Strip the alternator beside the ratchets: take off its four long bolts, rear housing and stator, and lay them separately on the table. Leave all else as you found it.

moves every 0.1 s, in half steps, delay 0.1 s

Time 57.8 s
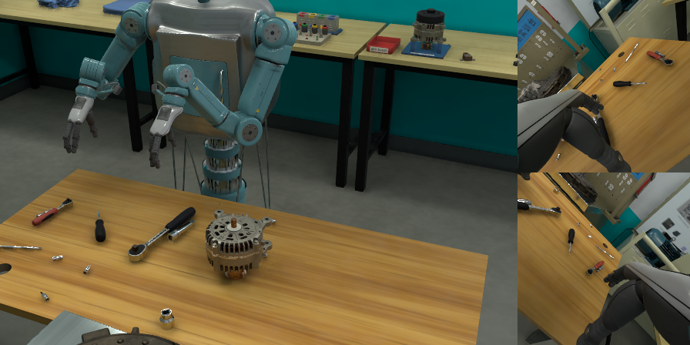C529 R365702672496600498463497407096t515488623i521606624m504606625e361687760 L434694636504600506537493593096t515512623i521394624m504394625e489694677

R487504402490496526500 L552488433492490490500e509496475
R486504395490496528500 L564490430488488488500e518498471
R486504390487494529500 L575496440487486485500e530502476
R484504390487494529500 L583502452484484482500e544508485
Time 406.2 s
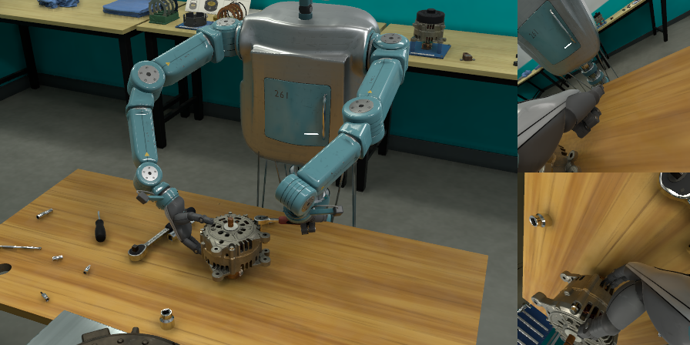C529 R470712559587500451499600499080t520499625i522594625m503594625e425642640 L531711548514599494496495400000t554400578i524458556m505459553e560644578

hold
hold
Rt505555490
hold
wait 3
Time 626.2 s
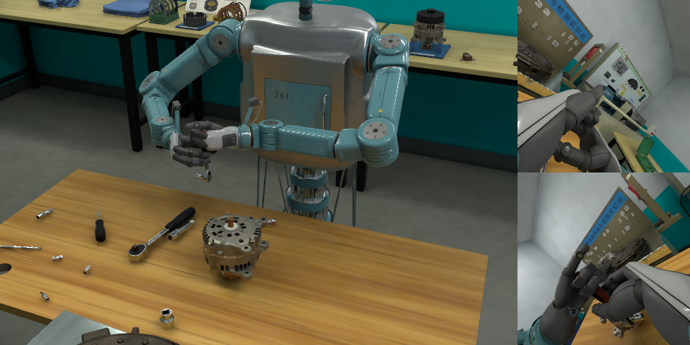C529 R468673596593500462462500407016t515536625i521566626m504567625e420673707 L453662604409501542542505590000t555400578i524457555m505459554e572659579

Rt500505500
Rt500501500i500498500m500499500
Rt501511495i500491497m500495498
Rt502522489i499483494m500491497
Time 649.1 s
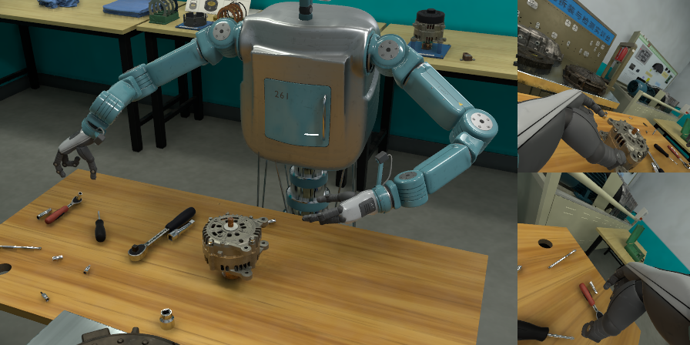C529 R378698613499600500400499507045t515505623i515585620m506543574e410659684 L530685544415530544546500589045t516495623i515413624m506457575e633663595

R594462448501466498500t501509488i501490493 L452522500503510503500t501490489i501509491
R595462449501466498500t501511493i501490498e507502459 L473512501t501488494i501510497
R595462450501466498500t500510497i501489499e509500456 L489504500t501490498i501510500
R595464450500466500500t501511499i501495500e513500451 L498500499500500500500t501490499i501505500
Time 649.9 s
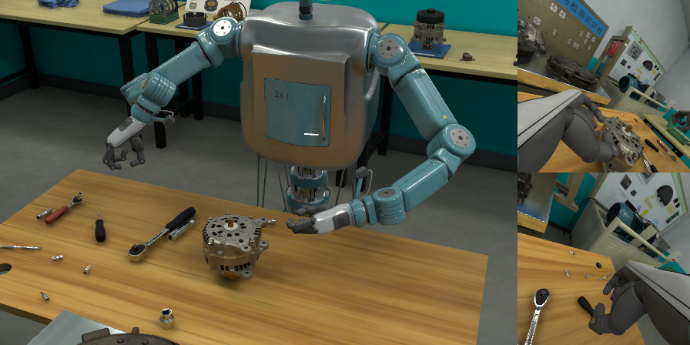C529 R418682592499600500409499460010t518529607i518564608m506543574e415660666 L519689544418526551553500585010t517472606i518435607m506457574e621669591

R595506449498468499500t500498500i500499500m500501500 Lt500497499i500504499m500499500
R596516447499468497500t500500499i500499500m500501500e534510449 Lt501485494i502514493m500500497
R598520448501468498500t501507498i501495498m500500498e536508450 Lt500498500i500499500m500501500
R598522448500468500500t500501500i500500501m500500501e541508453 Lm500500501
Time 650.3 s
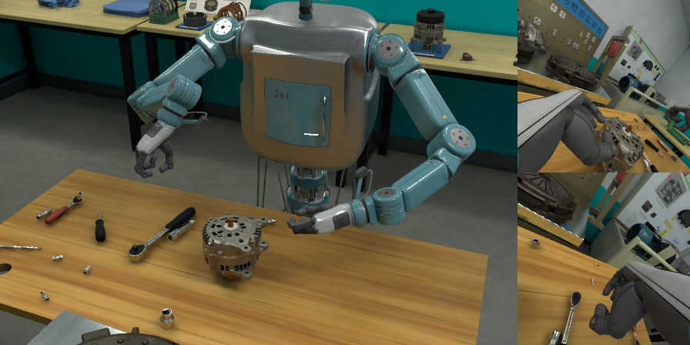C529 R438683581500600500421500439010t517528606i518562607m506544574e423662654 L519689544418526551553500585005t517469605i519441605m506456573e621669591

R598522448500468500500t500502500i500498500m500499500 L500500500m500500502
R593522450500468500500t500499501i499503501m500500501 Lt500503501
R584520454498472499500t500500501
R567516464498478499500
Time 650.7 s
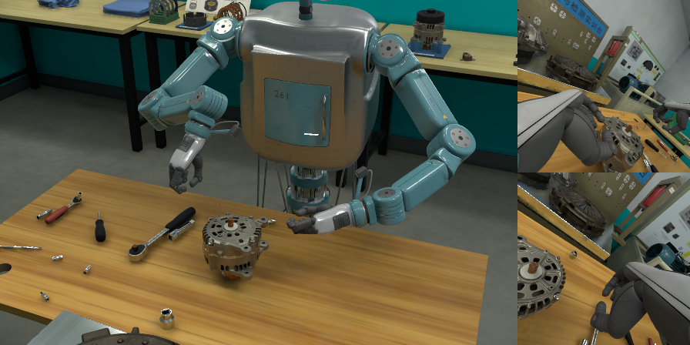C529 R459687570499600501437500422006t518532605i518561607m506543574e432664644 L519689544418526551553500585009t517470606i518435607m506456574e621669591

R546510475498484499500
R526506485498490499500
hold
hold
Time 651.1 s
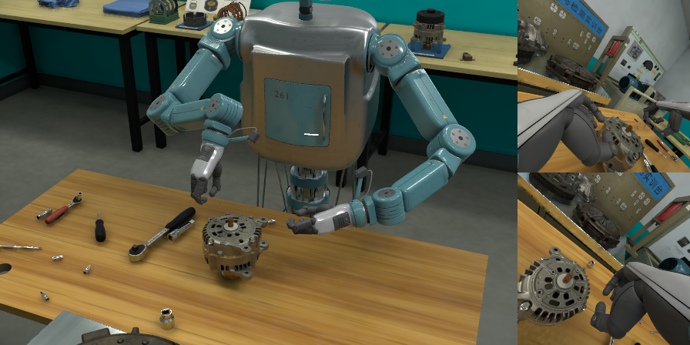C529 R470690565499600500448499415007t518531606i518563608m506544574e438665640 L519689544418526551553500585010t517471606i518435607m506456574e621669591

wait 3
R500500500
hold
hold
R500500496500496500500
R501500494500490500500
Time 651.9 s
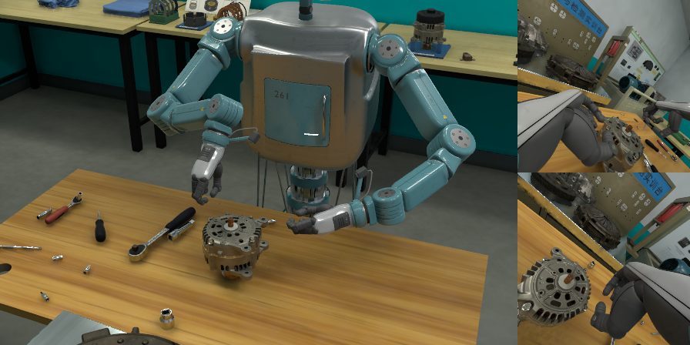C529 R470690564500600499448499415007t517531606i518563608m506544574e438665640 L519689544418526551553500585010t517471606i518435607m506456574e621669591

R500500489500482500500
R501500483500476500500
R501500478500468500500
R500500476500464500500 L498500499
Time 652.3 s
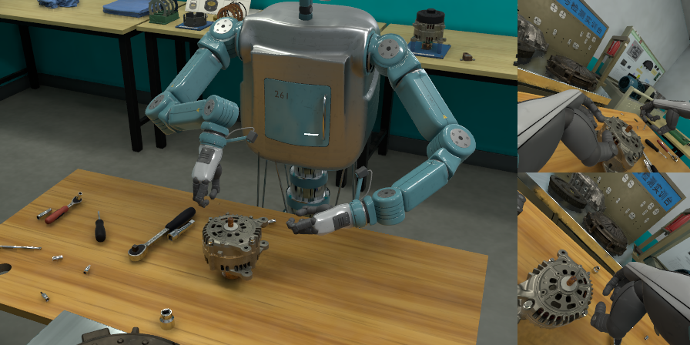C529 R470690562500600500461499408007t517531606i518563608m506544574e437664640 L519689544418526551553500585010t517471606i518435607m506456574e621669591

R501500474500462500500e485484500 L487500494500498500500
R501500474500462500500 L474500490499496502500
R501502474500462500500 L450502484501494503500
R501502474500462500500 L429502477503492503500
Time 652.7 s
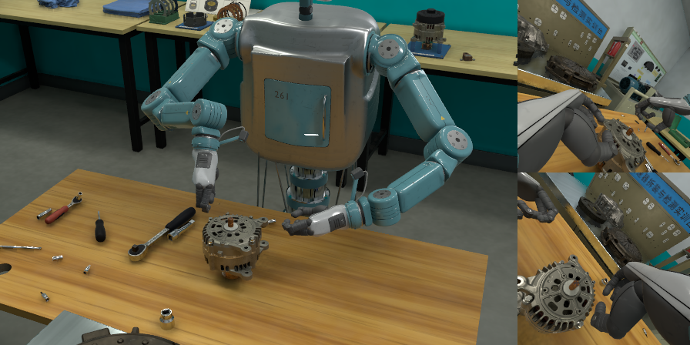C529 R470690556499600500488500401007t517531606i518563608m506544574e434661640 L515689543417525550552500586010t517471606i518435607m506456574e619670590

R501500474500462500500 L412502471503490503500e426504475
R501500474499462497500 L403502467503486503500
R503502475499462497500 L410506471501488503500
R503502475500462500500 L427512476501490503500
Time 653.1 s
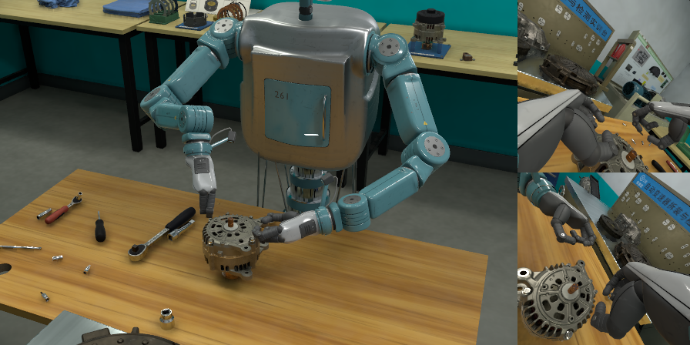C529 R471690551500600500516500401007t517531606i518563608m506544574e434659638 L496690536413522544545500589010t517471606i518435607m506456574e604671586

R503500473499462502500 L451512482501492503500
R503500475500462500500 L472512490
R501500474500462500500 L487506494
R501502474500462500500 L496502498
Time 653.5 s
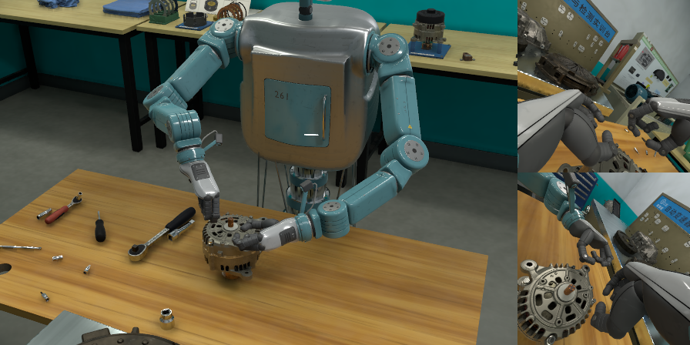C529 R471690545500600500542500409007t517531606i518563608m506544574e437655634 L487692533411520541542500591010t517471606i518435607m506456574e591673585

R503504475500464500500
R502508477500466500500
R501518483499474502500
R501530487499480502500
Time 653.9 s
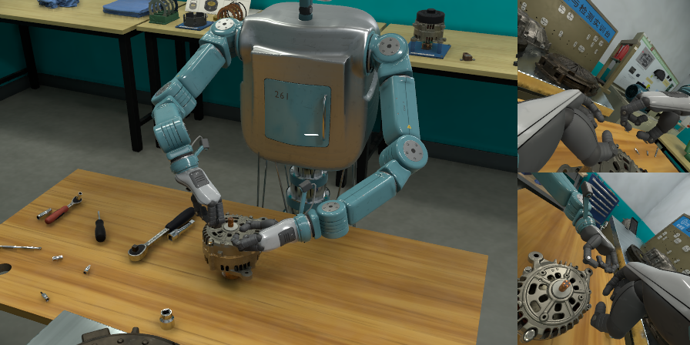C529 R471692540500600500564500423007t517531606i518563608m506544574e444651628 L487692533411521540541500591010t517471606i518435607m506456574e590673585

R499536493
R500536496500494500500
R498532499
R500520500
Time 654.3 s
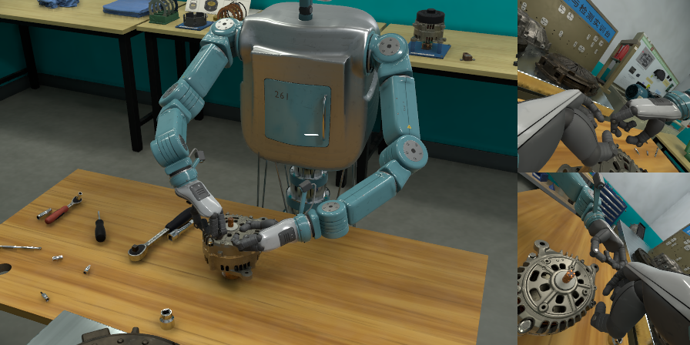C529 R471699539500600500570500428007t517531606i518563608m506544574e450650625 L487692533411521540541500591010t517471606i518435607m506456574e590673585

R500510500
hold
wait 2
R500502500
R500504500
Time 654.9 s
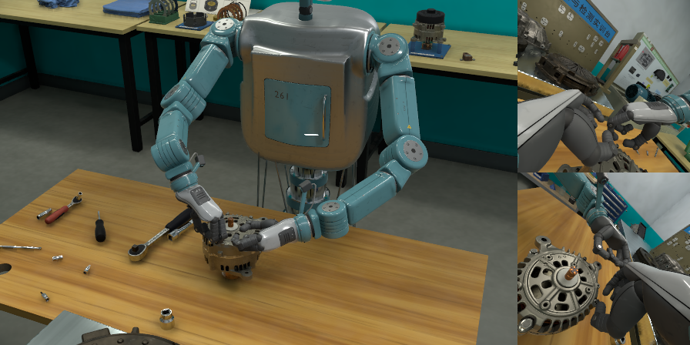C529 R471701539500600500569500428007t517531606i518563608m506544574e451651625 L487692533411521540541500591010t517471606i518435607m506456574e590673585

R500508500
R500508500
R500508500
R500506500
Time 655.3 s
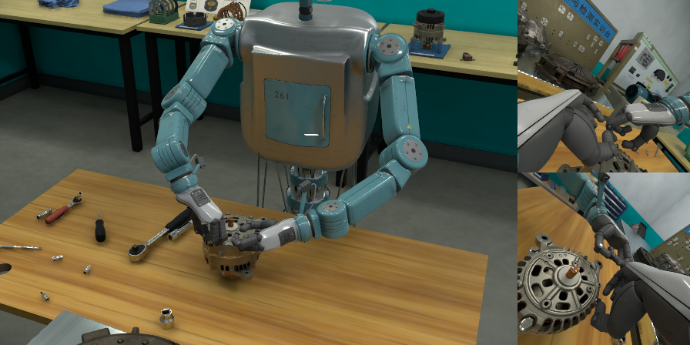C529 R471702539500600500569500428007t517531606i518563608m506544574e451652625 L487692533411521540541500591010t517471606i518435607m506456574e590673585

R500506500
R500508500
R500508500
R500500500
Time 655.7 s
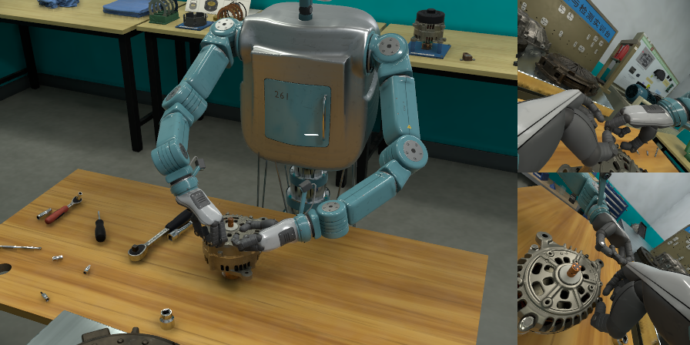C529 R471704539500600500569500428007t518531606i518563608m506544574e452652625 L487692533411521540541500591010t517471606i518435607m506456574e590673585

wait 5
Rt500501500i500499500
Rt500505500i500495500
hold
Ri500495500
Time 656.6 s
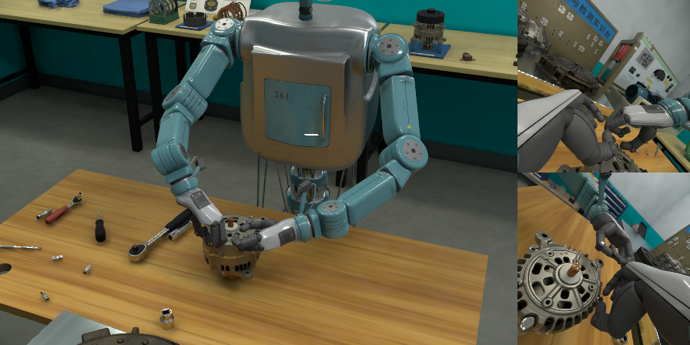C529 R471704539500600500569500428005t517533606i518562608m506544574e452652625 L487692533411521540541500591010t517471606i518435607m506456574e590673585

Ri501495500
R502502501t500497500i501494500
R501504503i501494499
R501506503500500500500i501493499
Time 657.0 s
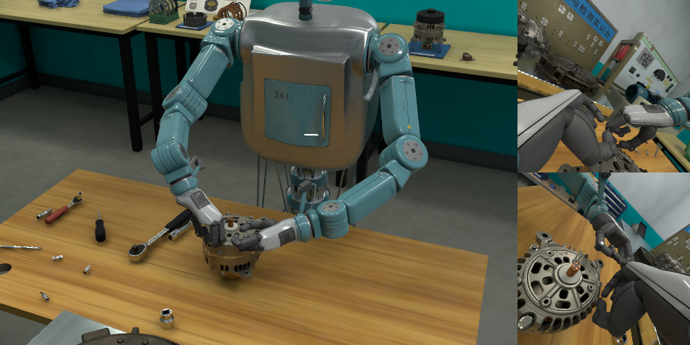C529 R471703538500600500569500428001t517535607i518558609m506543574e452652625 L487692533411521540541500591010t517471606i518435607m506456574e590673585

Rt501504498i501495497
Rt501511495i502491494m500500497
Rt502517491i503486489
Rm500500497
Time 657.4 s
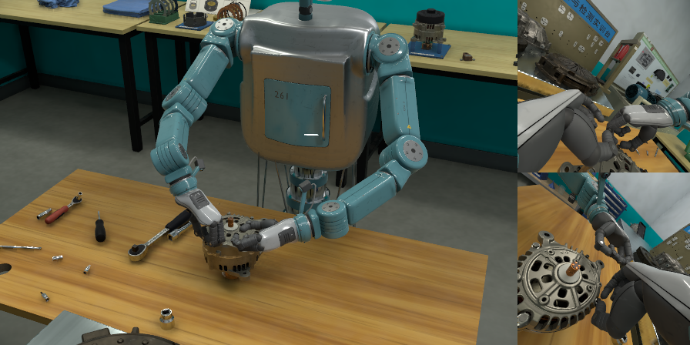C529 R471704538500600500569500428001t518533606i519555609m506544573e452652625 L487692533411521540541500591010t517471606i518435607m506456574e590673585

Rt502515492i503486491m500500497
Rm500500497
Rm500500497
Rm500500497
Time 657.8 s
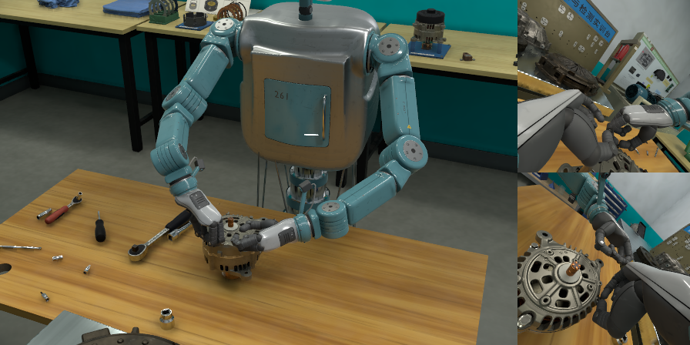C529 R471704538500600500569500428000t517536606i519554608m506544569e452652625 L487692533411521540541500591010t517471606i518435607m506456574e590673585

hold
Rm500500497
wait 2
R503502503m500501498
R503500503 L500500500500498500500
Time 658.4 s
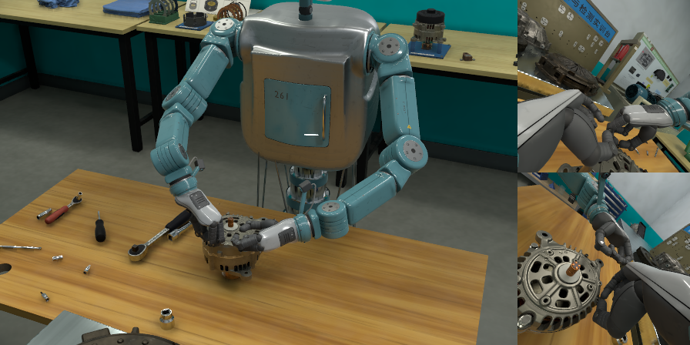C529 R471704538500600500569500428000t517536606i519554608m506544564e452652625 L487692533411521540541500591010t517471606i518435607m506456574e590673585

R504498502
R504496502
R504492502 L502500501
R504488502t502516490i503484489
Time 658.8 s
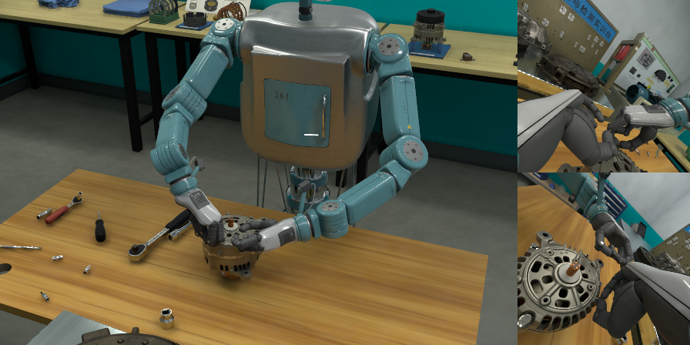C529 R471703538500600500569500428000t517536606i519554608m506545563e452652625 L487692533411521540541500591010t517471606i518435607m506456574e591673585

R504482502
R504478502
R504480502t503515491
R500482500i503487491
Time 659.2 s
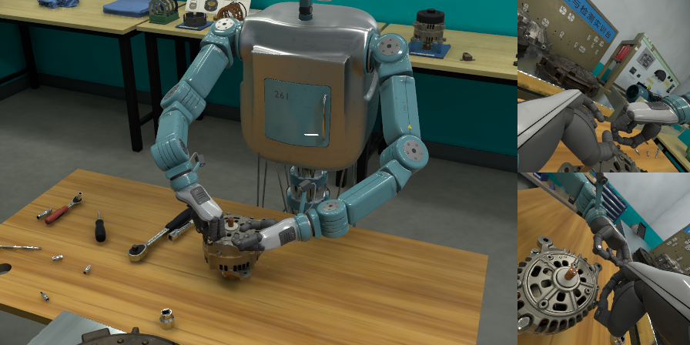C529 R471700539500600500569500428000t517539605i520550607m506545563e451651625 L487692533411521540541500591010t517471606i518435607m506456574e591673585

R500478500t503514492 L495502502
R500484500i503487491
Rt503515492
hold
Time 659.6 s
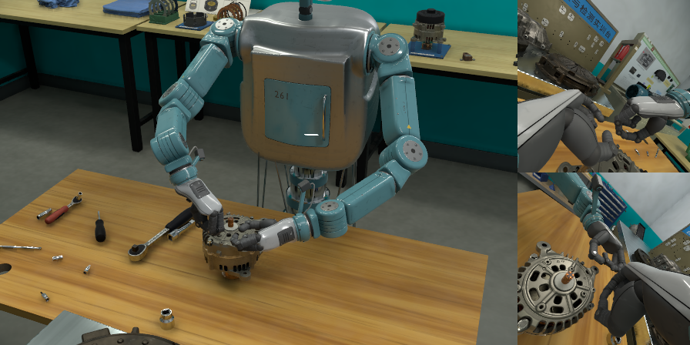C529 R471697539500600500569500428000t517539605i519550607m506545563e450650625 L486692533411521540541500591010t517471606i518435607m506456574e590673586

R500500500
Rt503514492i503488491
R499502502t502507496i501495495m500499503
R499506502t501497499i499506499m500499508
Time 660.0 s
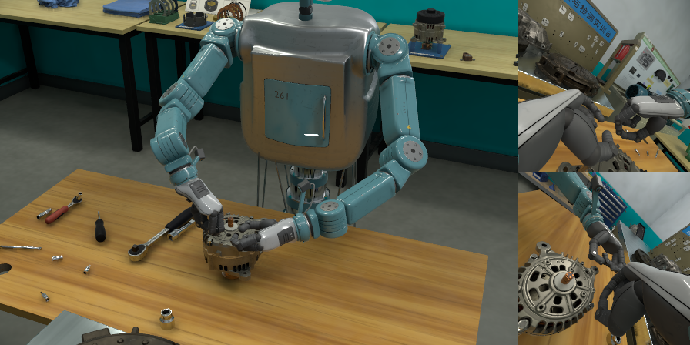C529 R471697539500600500569500428000t516540606i519550608m506545563e450650625 L486692533411521540541500591010t517471606i518435607m506456574e590673585

R497510501500502500500t501492501i499512500m500499507
R497514501
R497514501t500494501m500500502
R499512502m500500502
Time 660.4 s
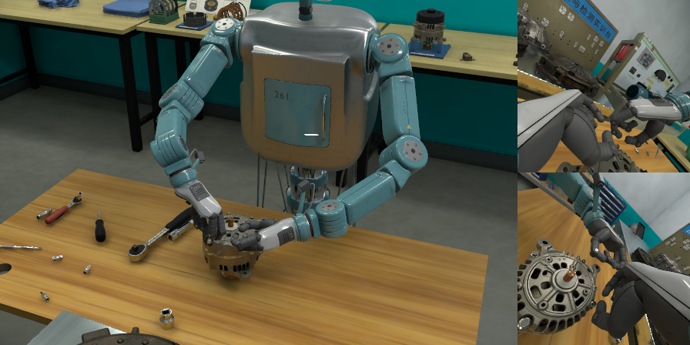C529 R471699539500600500569500427004t517533606i518561608m506543570e449651625 L486692533411521540541500591010t517471606i518435607m506456574e590673585

R499508502t501500500i499500500m500500504
R499506502500502500500t500501500
Ri500499500
hold
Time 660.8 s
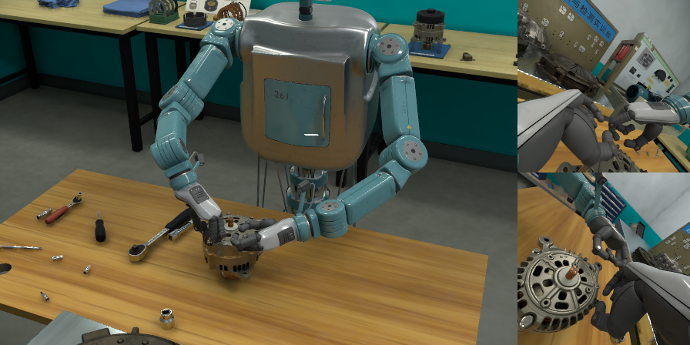C529 R471701539500600500568500427005t518532606i518562608m506543574e449652626 L486692533411521540541500591010t517471606i518435607m506456574e590673585

hold
hold
Rt500499500
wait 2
R500502500
R500504500
R500508500
R500508500
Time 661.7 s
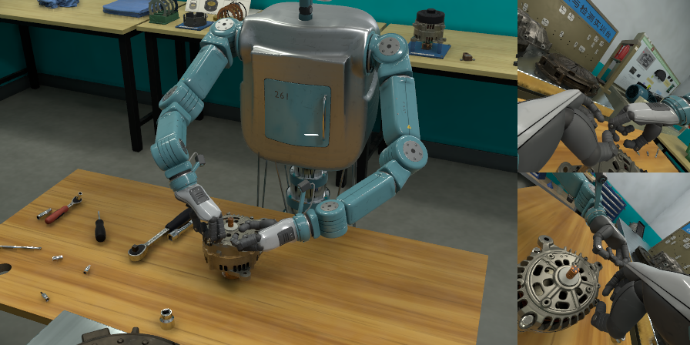C529 R471701539500600500568500427006t517532606i518562608m506543574e449653626 L486692533411521540541500591010t517471606i518435607m506456574e590673585

R500508500
R500506500
R500506500
R500508500
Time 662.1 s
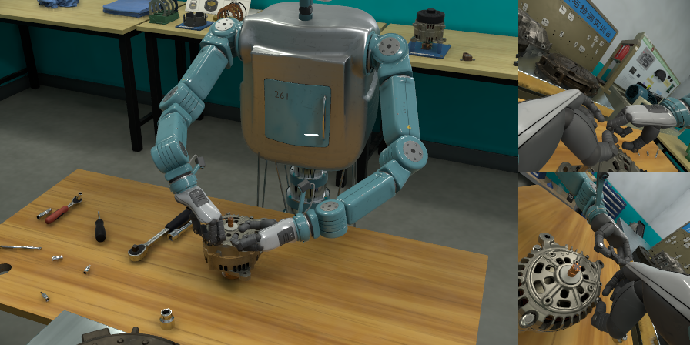C529 R471703539500600500568500427006t517532606i518562608m506543574e450653626 L486692533411521540541500591010t517471606i518435607m506456574e590673585

R500508500
R502508501
R502510501
R500500500
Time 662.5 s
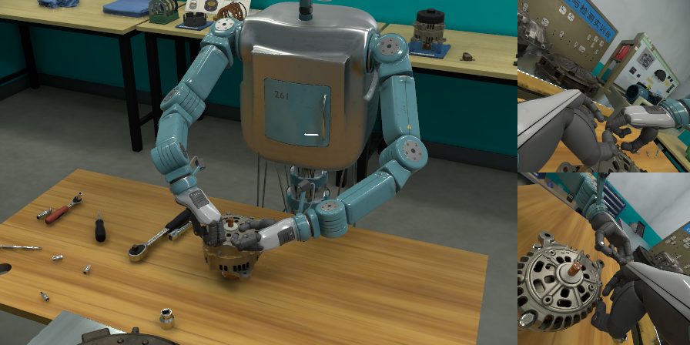C529 R471704539500600500568500427005t517532606i518561607m506543574e450653626 L486692533411521540541500591010t517471606i518435607m506456574e590673585

Ri499501501
Ri499501501
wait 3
Rt500503500i500498501
Rt500505500i500496500
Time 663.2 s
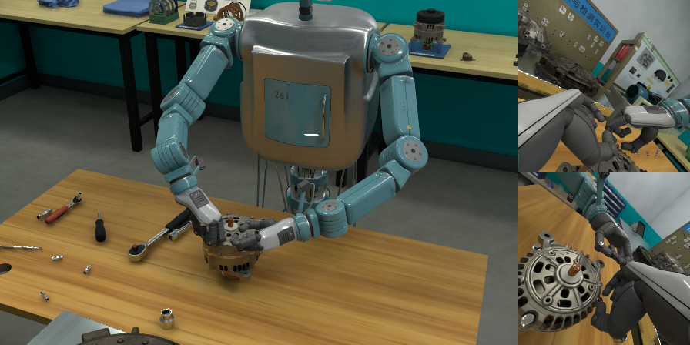C529 R471703539500600500568500427005t517532606i518561607m506543574e450653626 L486692533411521540541500591010t517471606i518435607m506456574e590673585

Ri500495500
R501502503i500495500
Rt500497500i500495500
R500502500i500495500
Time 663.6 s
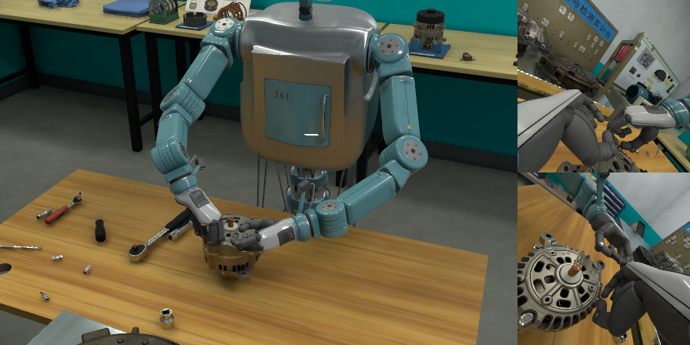C529 R471703539500600500568500427000t517536606i519556608m506543574e450653626 L486692533411521540541500591010t517471606i518435607m506456574e590673585

Ri501495500
Rt501505498i501497498m500500499
Rt502513494i502492494m500500497
Rt503519490i503487490
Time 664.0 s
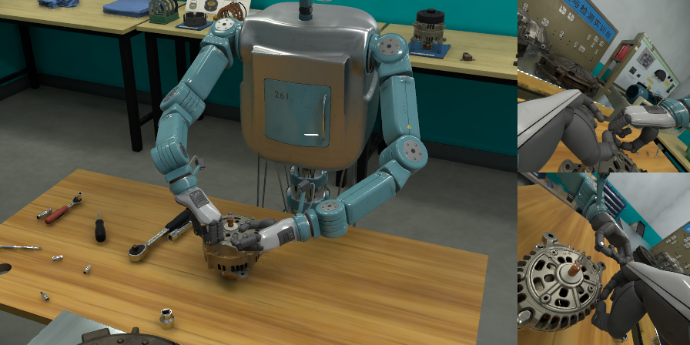C529 R471703539500600500568500427000t517534606i519552607m506543574e450653626 L486692533411521540541500591010t517471606i518435607m506456574e590673585

Rt503519489i504485489m500500497
Rt503520488i504483488m500500497
Rm500500497
Rm500500497
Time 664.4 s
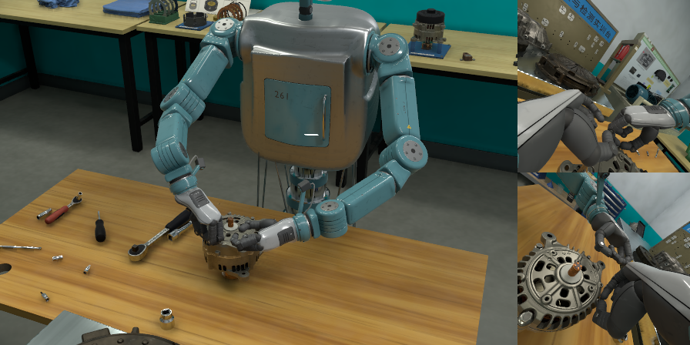C529 R471703539500600500568500427000t517535607i519553608m507543570e450653626 L486692533411521540541500591010t517471606i518435607m506456574e590673585

Ri504483487m500500497
hold
Rt503520487m500500497
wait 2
R500502500m500501498
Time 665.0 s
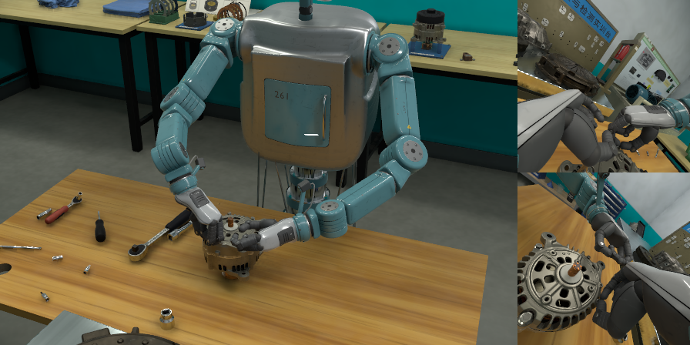C529 R471703539500600500568500427000t517535607i519553608m507544565e450653626 L486692533411521540541500591010t517471606i518435607m506456574e590673585

R500500500
R500498500
hold
R500496500
R500494500
R500492500
R501490498
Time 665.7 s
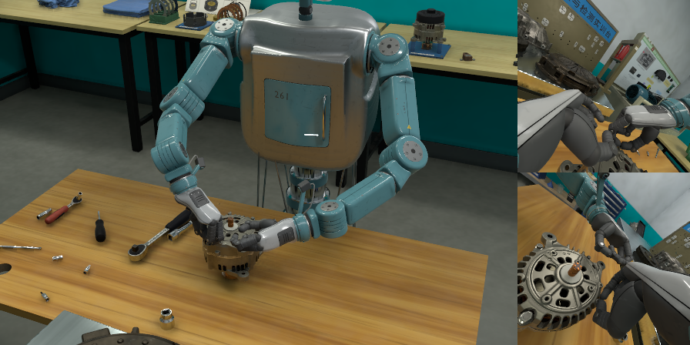C529 R471703539500600500568500427000t517535607i519553608m507545563e450653626 L486693533411521540541500591010t517471606i518435607m506456574e590673585

hold
hold
hold
hold
hold
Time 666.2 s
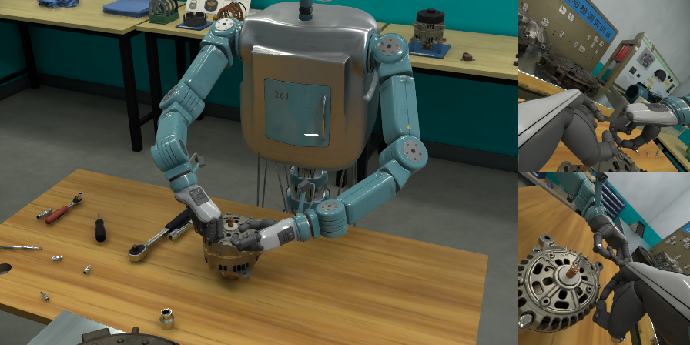C529 R471702539500600500568500427000t517535607i519553608m507545563e450653626 L486692533411521540541500591010t517471606i518435607m506456574e590673586

R501496503
R500490500
R500482500
R500474500
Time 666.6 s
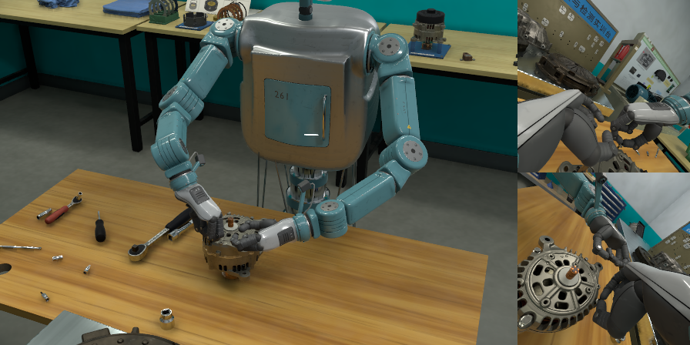C529 R471700539500600500568500427000t517535607i519553608m507545563e449653626 L486692533411521540541500591010t517471606i518435607m506456574e590673585

R499472502 L495500502
R497472501 L487502505
R500472500 L475506511
R500472500 L467508516
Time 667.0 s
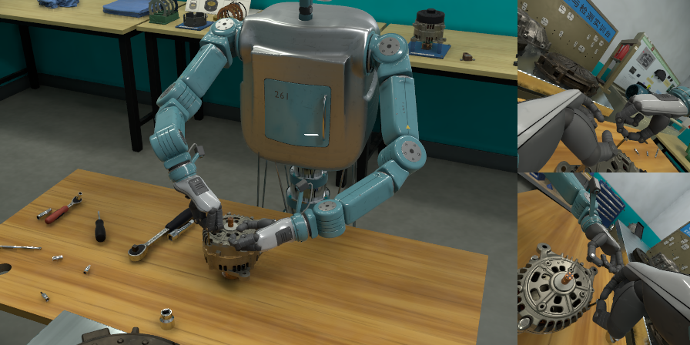C529 R471695539500600500568500427000t517535607i519553608m507545563e448651626 L484693534411521540541500591010t517471606i518435607m506456574e589673586

R500478500 L461508518
R500484500 L460508517
L462508516
L465508515
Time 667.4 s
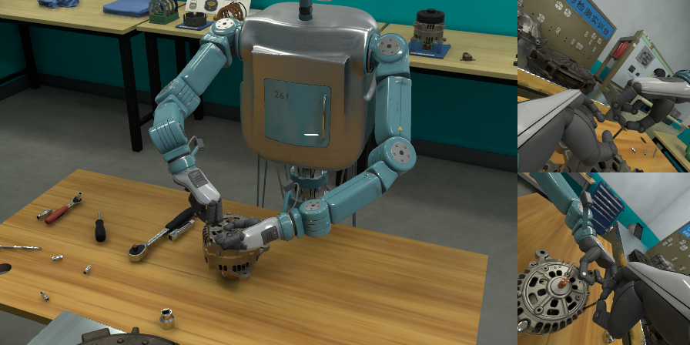C529 R471690539500600500568500427000t517535607i519553608m507545563e447649626 L476695537411521540541500591010t517471606i518435607m506456574e584674587

L467506514
L473506512
L478506510
L486504507
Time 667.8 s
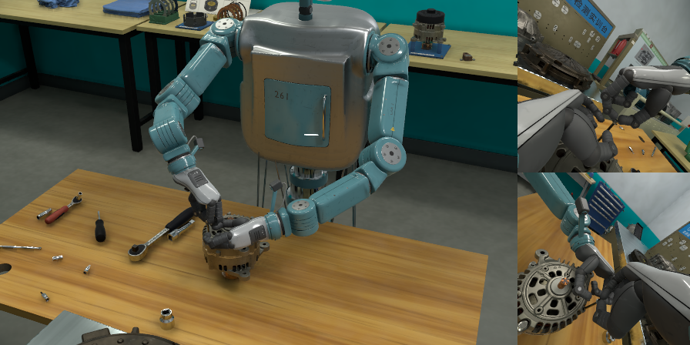C529 R471690539500600500568500427000t517535607i519553608m507545563e447649626 L470696540411521540541500591010t517471606i518435607m506456574e578675588

L492502503
hold
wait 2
Lt500495500i500505500
hold
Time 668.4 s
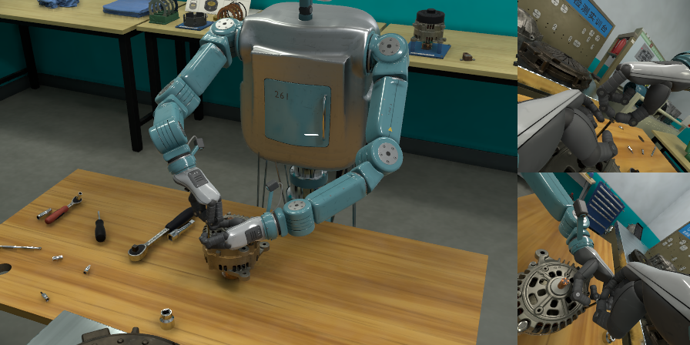C529 R471690539500600500568500427000t517535607i519553608m507545563e447649626 L468696541411521540541500591010t517471606i518435607m506456574e576675589

hold
Li500505500
Lt500499500
Lt500498500i500505500
